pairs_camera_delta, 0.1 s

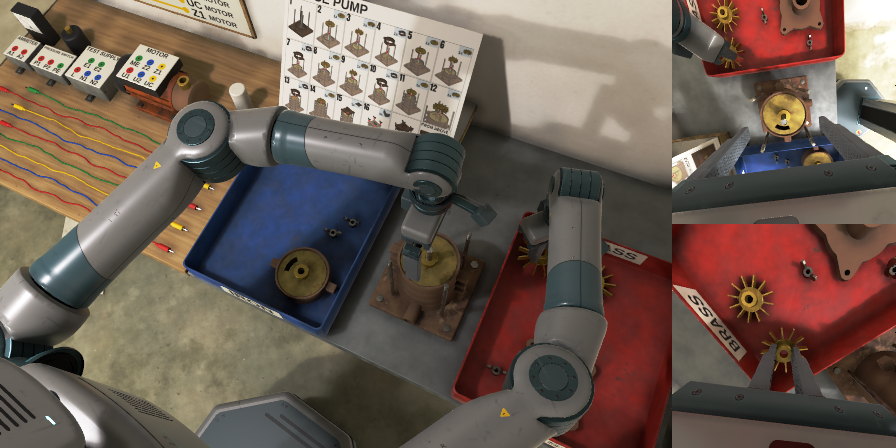R 418 57 1137, 12 42 90, -94 35 -4, 27. L 164 29 990, 12 42 90, -45 83 -33, 128. Base. Camera 1980, -12 -42 -90

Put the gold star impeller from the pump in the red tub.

R: position x=+0 y=+2 z=+2 grip=-10 | L: position x=+1 y=+3 z=+5 | base forward=+0 left=+0 turn_left=+0.0
